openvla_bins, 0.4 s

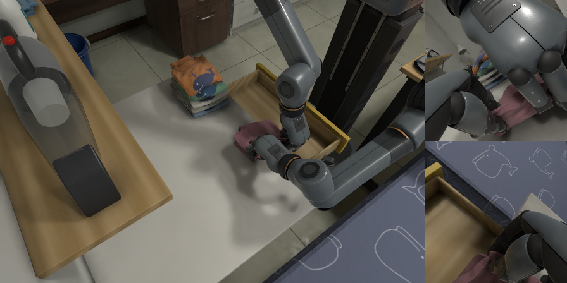R 216 -14 886, -25 24 94, 54 84 -7, 1, tips 15 41 122, 25 59 124, 6 59 124, -13 55 121. L 135 32 853, -25 23 94, 53 84 -7, 0, tips 16 -37 125, 24 -51 125, 6 -52 127, -13 -48 121. Base. Camera 1496, 0 -57 -82

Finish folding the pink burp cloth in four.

137 144 128 139 121 133 0 128 128 128 128 128 128 128 128 128 128 128 128 137 144 128 139 122 132 0 128 128 128 128 128 128 128 128 128 128 128 128 128 128 128
